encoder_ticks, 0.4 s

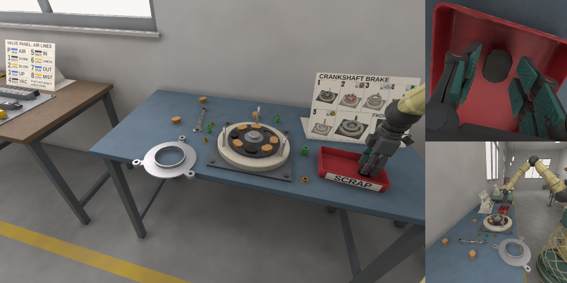R joints 158 39 -37 104 -24 -37 -83, 505 -740 48, -1 -1 -100, -79 61 0, 46. Torso joints 568. Base. Camera 133 -25 608, 75 -22 -62, -28 -96 0
3841,2490,1629,3228,1770,1632,1107,46,568,0,0,2048

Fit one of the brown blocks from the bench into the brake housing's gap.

3828,2449,1660,3222,1811,1607,1170,49,568,0,0,2048
